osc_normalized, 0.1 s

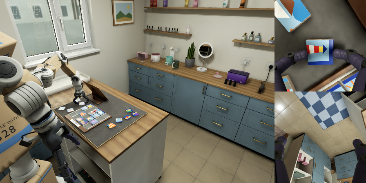R 439 -133 1249, 27 11 -96, -39 92 0, 126, tips 0 -74 146, 0 74 147. L -55 719 862, -8 19 -98, 91 41 0, 43, tips 0 30 131, 0 -29 131. Base. Camera 703 -439 1675, -18 86 -47, 98 20 0

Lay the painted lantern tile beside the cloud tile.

[0.000, 0.000, 0.000, 0.000, 0.000, 0.000, -1.00, 0.000, 0.000, 0.000, 0.000, 0.000, 0.000, 0.024, -0.011, 0.035, -0.001, -0.001, 0.013, 0.56, 0.000, -0.015, -0.002, 0.000, 0.027, -0.009, 0.000, 0.000, 0.000]
